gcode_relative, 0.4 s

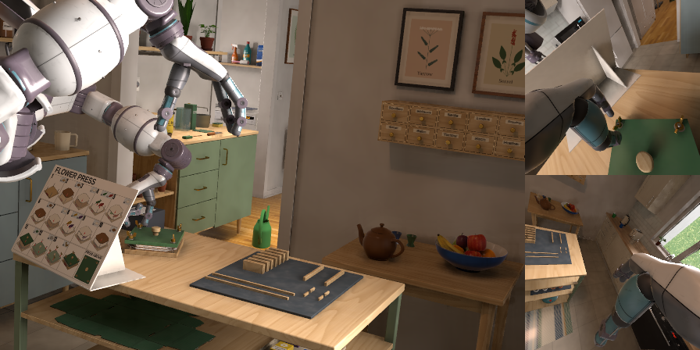R 393 -514 532, 1 -1 -100, 100 0 1, 119, tips 21 -14 152, 30 130 154, 6 130 155. L 430 351 105, 0 0 -100, 99 15 0, 21, tips 21 -29 153, 22 -87 154, 9 -54 93. Base. Camera 69 -1783 687, 34 92 -18, 94 -33 8

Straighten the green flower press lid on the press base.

T2 G91 G1 X19.3 Y10.0 Z3.6 A0.3 B0.2 C16.6 S20.8
